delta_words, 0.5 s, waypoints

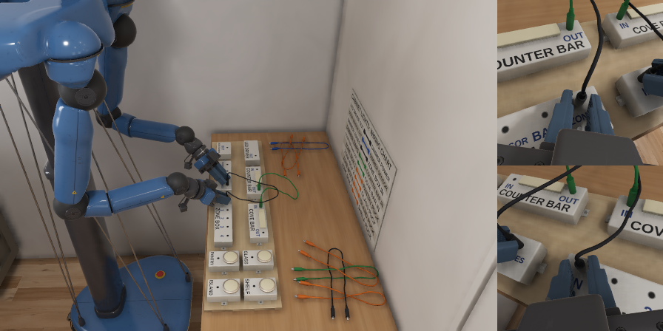R -82 993 1132, 65 64 41, 54 0 -84, 19. L -87 994 1245, 67 65 -35, -46 -1 -89, 19. Base. Camera 1059, 0 60 80, 100 -1 0

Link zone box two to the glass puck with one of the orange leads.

R left 35 up 38 near 25 tipaway 5 cw 3 tipleft 5 L left 34 up 47 away 24 tipaway 10 cw 9 tipright 3 B499500500
